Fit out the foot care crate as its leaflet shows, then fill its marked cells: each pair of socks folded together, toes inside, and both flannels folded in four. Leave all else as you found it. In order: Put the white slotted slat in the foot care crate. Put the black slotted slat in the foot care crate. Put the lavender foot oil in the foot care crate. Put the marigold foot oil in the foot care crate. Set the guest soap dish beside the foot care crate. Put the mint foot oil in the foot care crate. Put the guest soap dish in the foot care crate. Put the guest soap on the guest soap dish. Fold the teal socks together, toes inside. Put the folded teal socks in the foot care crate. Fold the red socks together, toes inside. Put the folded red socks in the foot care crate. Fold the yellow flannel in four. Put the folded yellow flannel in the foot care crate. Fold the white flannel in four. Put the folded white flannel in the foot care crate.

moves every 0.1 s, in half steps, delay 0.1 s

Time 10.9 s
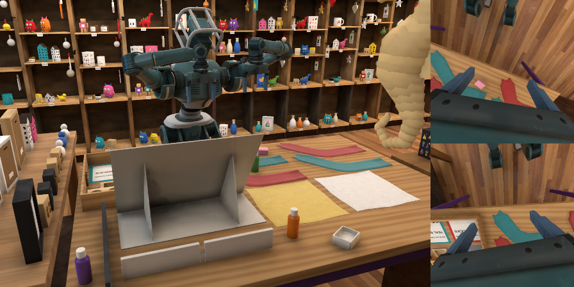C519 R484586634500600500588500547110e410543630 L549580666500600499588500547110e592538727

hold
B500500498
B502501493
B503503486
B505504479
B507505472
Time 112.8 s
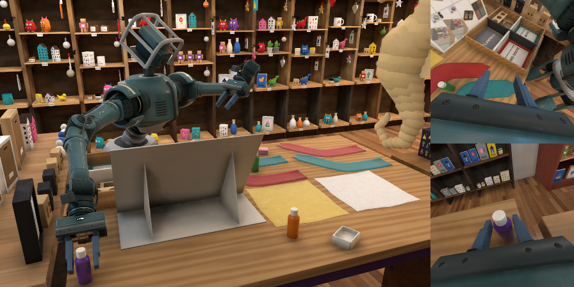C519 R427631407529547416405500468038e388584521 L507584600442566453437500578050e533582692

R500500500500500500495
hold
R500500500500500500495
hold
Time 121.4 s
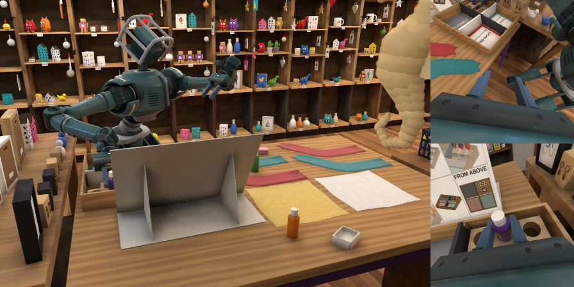C519 R418626503529547417406501467031e338591587 L490584651442566453437500578050e516582743

R500508500
R500506500
R500506500
R500506500
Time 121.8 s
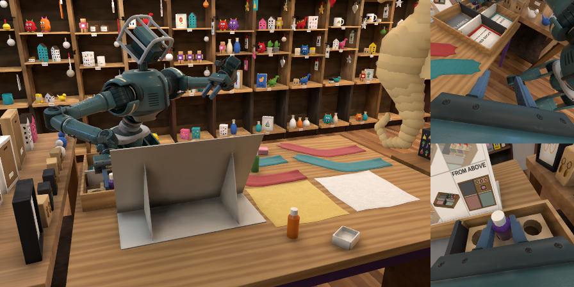C519 R418628503529547417406501467031e338591587 L490584651442566453437500578050e516582743

hold
R500504500
R500506500
R500500500
hold
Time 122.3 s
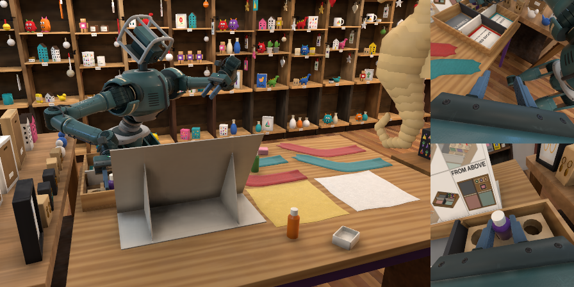C519 R418628503529547417406500467031e338591587 L490584651442566453437500578050e516582743

R500500500500500500500
hold
hold
hold
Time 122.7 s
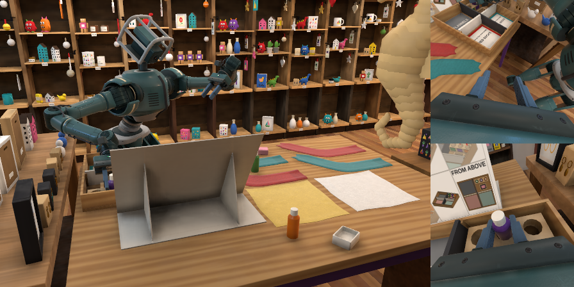C519 R418628503529547417406500467031e338591587 L490584651442566453437500578050e516582743

R500500500500500500515
hold
hold
hold
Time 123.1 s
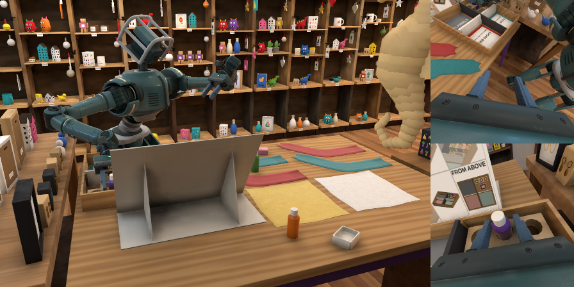C519 R418628503529547417406500467046e338591587 L490584651442566453437500578050e516582743

R500496500
R497478507
R496458515
R495446519
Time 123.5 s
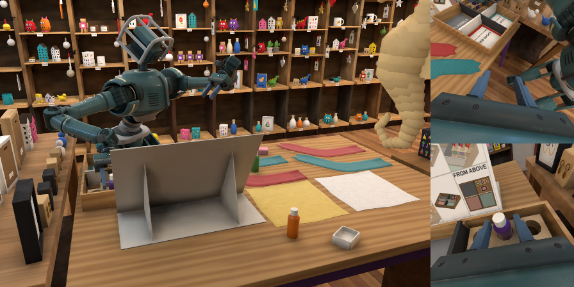C519 R418624504529547417406500467046e337592588 L490584651442566453437500578050e516582743

R497446521502500502500
R504452528505492503500
R514456538509484505504
R521460547513478508500
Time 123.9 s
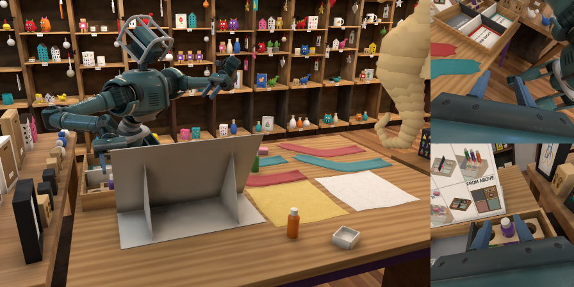C519 R418614509531549419407499464046e335592589 L490584651442566453437500578050e516582743

R528462554518474510503
R531464558518472510500e507502495
R529464558518470510500
R529464560518470511500
